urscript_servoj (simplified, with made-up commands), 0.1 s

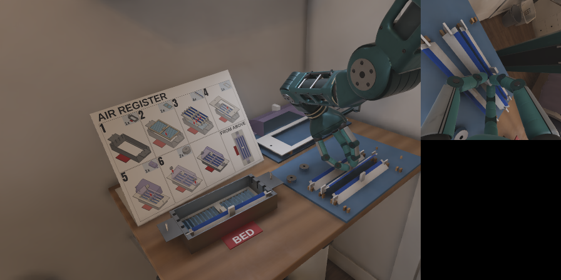R joints 2 23 51 -38 -85 -141, 373 -103 57, -66 -15 -73, -54 77 34, 8, tips 0 -16 152, 5 3 151, -14 8 152. Torso joints 841. Base. Camera -96 422 525, 83 -27 -49, -37 -92 -12
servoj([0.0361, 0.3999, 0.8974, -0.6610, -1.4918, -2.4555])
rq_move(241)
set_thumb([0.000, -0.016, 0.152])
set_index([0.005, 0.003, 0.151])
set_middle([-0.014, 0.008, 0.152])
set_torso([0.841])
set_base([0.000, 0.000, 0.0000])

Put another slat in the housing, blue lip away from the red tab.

servoj([0.0392, 0.3379, 1.1389, -0.6306, -1.6247, -2.4776])
rq_move(255)
set_thumb([0.000, -0.007, 0.147])
set_index([-0.004, -0.002, 0.145])
set_middle([-0.001, 0.001, 0.145])
set_base([0.000, 0.000, 0.0002])
